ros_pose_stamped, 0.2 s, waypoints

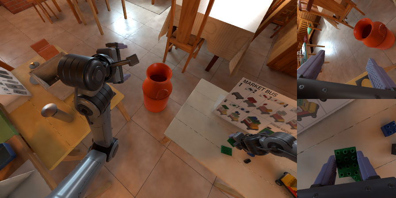R 274 -537 76, 18 -28 -94, -83 -55 0, 47. L 540 74 481, 74 -27 -61, -64 -2 -77, 94. Base. Camera 222 -3 799, 44 -2 -90, -5 -100 0
right_pose: {position: {x: 0.2743, y: -0.5373, z: 0.0762}, orientation: {x: 0.868, y: -0.467, z: 0.151, w: 0.082}}
right_gripper: {position: 0.0469}
left_pose: {position: {x: 0.5400, y: 0.0738, z: 0.4813}, orientation: {x: -0.601, y: 0.667, z: -0.388, w: 0.208}}
left_gripper: {position: 0.0940}
base: {forward: 0.0000, left: 0.0000, turn_left: 0.000}

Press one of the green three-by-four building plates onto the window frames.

right_pose: {position: {x: 0.2406, y: -0.5728, z: 0.0857}, orientation: {x: 0.863, y: -0.474, z: 0.150, w: 0.083}}
right_gripper: {position: 0.0369}
left_pose: {position: {x: 0.5401, y: 0.0738, z: 0.4813}, orientation: {x: -0.601, y: 0.667, z: -0.388, w: 0.209}}
base: {forward: -0.0001, left: -0.0001, turn_left: 0.000}
